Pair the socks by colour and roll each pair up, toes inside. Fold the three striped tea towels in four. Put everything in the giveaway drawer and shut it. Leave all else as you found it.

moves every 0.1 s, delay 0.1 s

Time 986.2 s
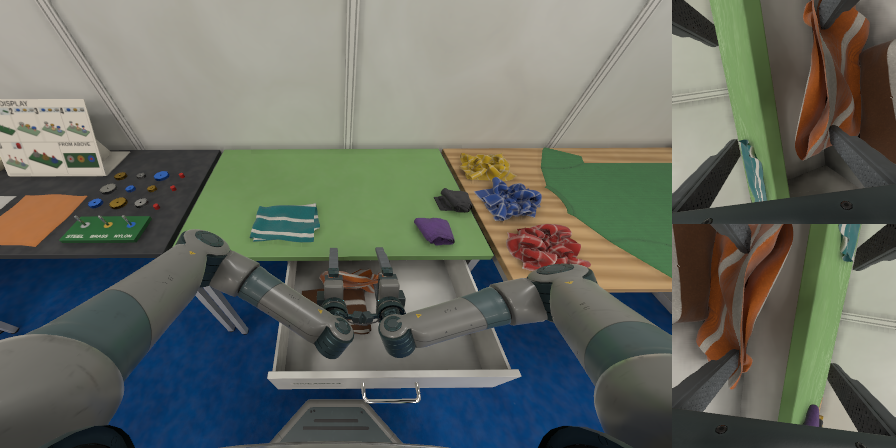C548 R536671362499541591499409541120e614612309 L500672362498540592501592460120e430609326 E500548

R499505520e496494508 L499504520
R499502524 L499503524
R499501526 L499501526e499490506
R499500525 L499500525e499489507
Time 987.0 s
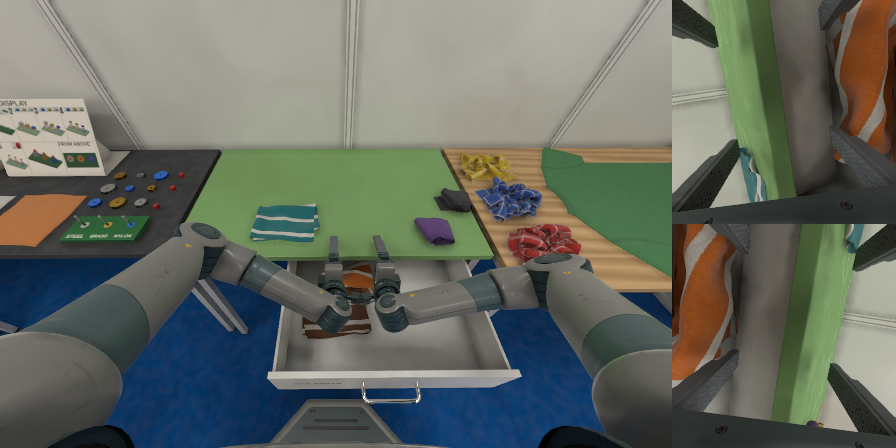C548 R536673377499541591499409541120e612608314 L500673376498540591501591460120e429604329 E500548

R500497513 L499497514
R500497509 L499498509
hold
hold
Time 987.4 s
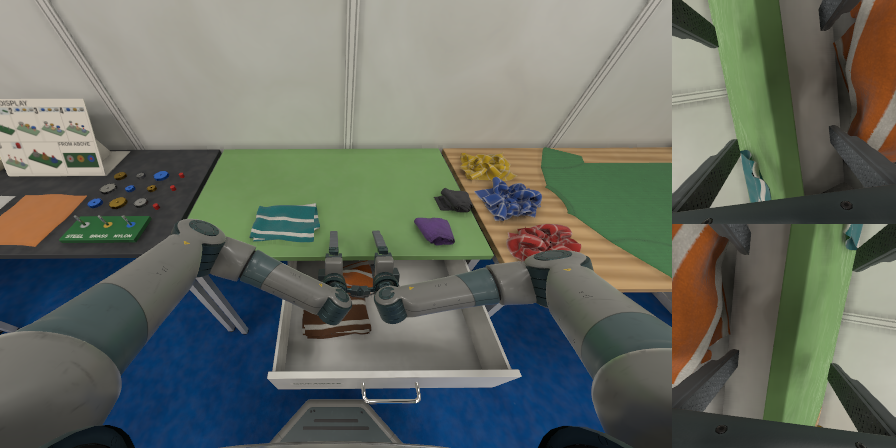C548 R536672380499541591499409541120e612607314 L500673380498540591501591460120e429603329 E500548

hold
hold
R499498485500500500497e501501498 L500497485500500500497
R499497471500500500494e503505494 L500496471500501500494
R499495460e505507491 L500494461
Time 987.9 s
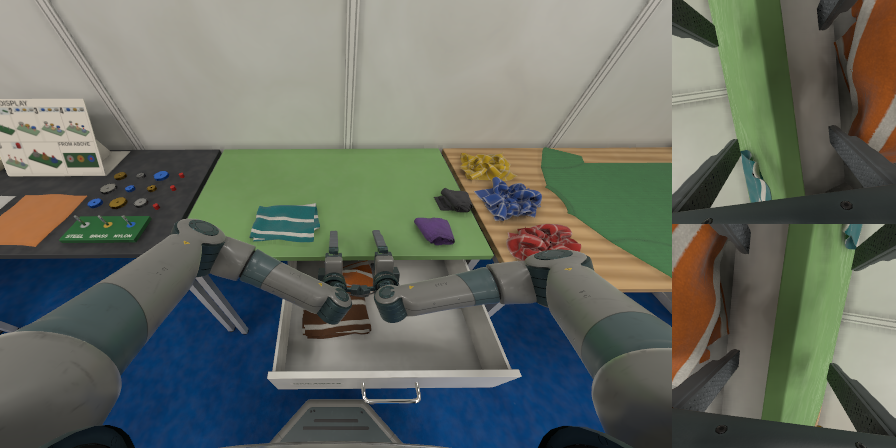C548 R536672379499541591499409541114e613608314 L500673378498541591501591460114e429604329 E500548

R500493458501500500496e505508490 L499492458500500500496
R500492461 L499491461500500500500
R501492464499500500492 L499490465499500500492e502505497
R502490468494500500500 L498490468494500500500e497499501
